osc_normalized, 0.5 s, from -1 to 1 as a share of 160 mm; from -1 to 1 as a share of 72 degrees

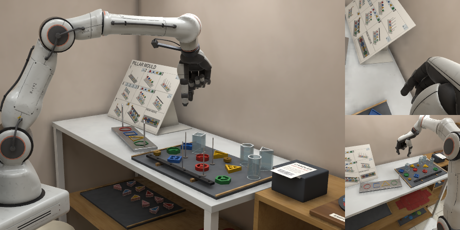R 595 -318 1004, -1 0 -100, 96 29 -1, 43, tips 22 22 177, 21 110 178, 9 62 106, -14 57 94, -30 55 85. Base. Camera -880 -1125 1350, 84 49 -24, 51 -86 0

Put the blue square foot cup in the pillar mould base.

[0.074, 0.052, -0.508, 0.000, 0.000, 0.000, 0.39, 0.000, 0.000, 0.000, 0.000, 0.000, 0.000, 0.000, 0.000, 0.000, 0.000, 0.000, 0.000, 0.000, 0.000, 0.000, 0.000, 0.000, 0.000]
